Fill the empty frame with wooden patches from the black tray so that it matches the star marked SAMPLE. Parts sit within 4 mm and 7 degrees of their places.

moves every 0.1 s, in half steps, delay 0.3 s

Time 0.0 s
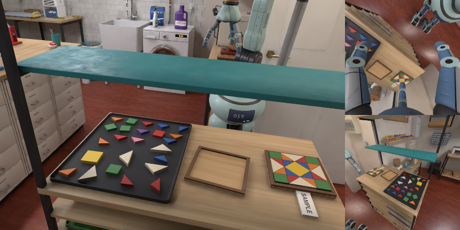C528 R556556512500600500600500497142t500418647i571541647m429541647e611498579

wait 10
B500499501
B500496505
B499492511
B498489517
B498485521
B498481526
B498478531
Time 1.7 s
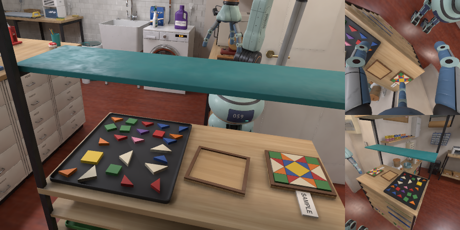C528 R556556511499600500600501500142t500418647i571541647m429541647e608498580

B498475536
B498472539
B497469543
B497468546
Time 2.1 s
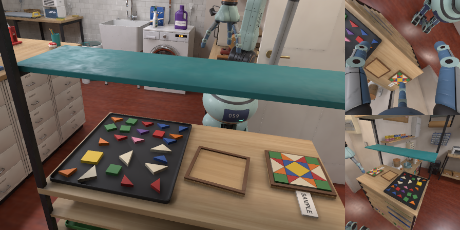C528 R553556508499600500600501508142t500418647i571541647m429541647e599498581

B497466549
B497464551
B497463552
B498461554
